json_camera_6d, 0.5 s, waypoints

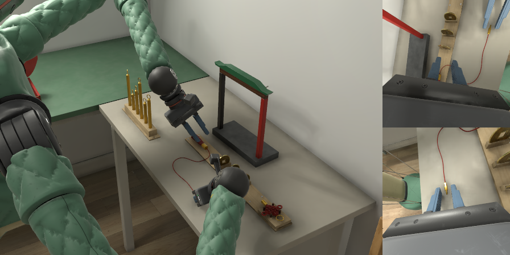R 32 204 1372, -35 29 89, 86 -28 42, 24. L 30 22 1461, 56 78 29, -78 61 -14, 26. Camera 938, 0 -84 -55
{"right": {"position": [0.032, 0.204, 1.372], "rotation": [-0.371, -0.916, 0.153, 0.862, -0.278, 0.424], "gripper": 0.024}, "left": {"position": [0.030, 0.022, 1.461], "rotation": [0.284, 0.145, -0.948, -0.780, 0.610, -0.141], "gripper": 0.026}}

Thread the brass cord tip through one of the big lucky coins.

{"right": {"position": [0.030, 0.204, 1.374], "rotation": [-0.379, -0.913, 0.152, 0.858, -0.284, 0.429], "gripper": 0.000}, "left": {"position": [0.030, 0.022, 1.461], "rotation": [0.285, 0.145, -0.948, -0.780, 0.610, -0.141], "gripper": 0.026}}
